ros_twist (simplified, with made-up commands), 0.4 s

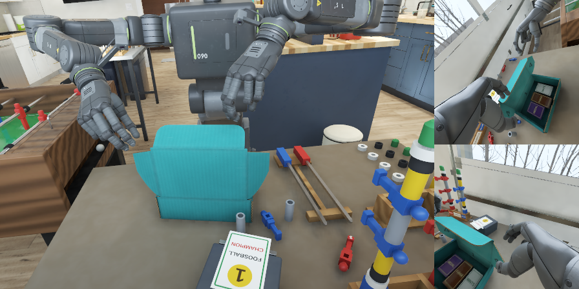R 568 -149 212, 9 50 -86, 98 12 17, 51, tips 15 14 124, 23 80 125, 7 80 125, -10 40 66, -21 39 60. L 519 85 246, 0 -6 -100, -77 64 -4, 50, tips 15 -14 124, 24 -80 126, 6 -80 125, -10 -40 66, -21 -39 59. Base. Camera 1037 68 450, -87 -7 -48, -5 100 -5

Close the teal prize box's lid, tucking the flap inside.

right_twist: {linear: {x: 0.009, y: 0.007, z: 0.014}, angular: {x: -0.07, y: -0.31, z: 0.65}}
right_gripper: {position: 0.051}
right_thumb: {thumb_x: 0.000, thumb_y: 0.000, thumb_z: 0.000}
right_index: {index_x: 0.000, index_y: 0.000, index_z: 0.000}
right_middle: {middle_x: 0.000, middle_y: 0.000, middle_z: 0.000}
right_ring: {ring_x: 0.000, ring_y: 0.000, ring_z: 0.000}
right_little: {little_x: 0.000, little_y: 0.000, little_z: 0.000}
left_twist: {linear: {x: 0.057, y: 0.013, z: -0.023}, angular: {x: -0.29, y: -0.13, z: -0.61}}
left_gripper: {position: 0.050}
left_thumb: {thumb_x: 0.000, thumb_y: 0.009, thumb_z: 0.000}
left_index: {index_x: 0.000, index_y: 0.000, index_z: 0.000}
left_middle: {middle_x: 0.000, middle_y: 0.000, middle_z: 0.000}
left_ring: {ring_x: 0.000, ring_y: 0.000, ring_z: 0.000}
left_little: {little_x: 0.000, little_y: 0.000, little_z: 0.000}
cmd_vel: {linear: {x: 0.000, y: 0.000}, angular: {z: 0.000}}
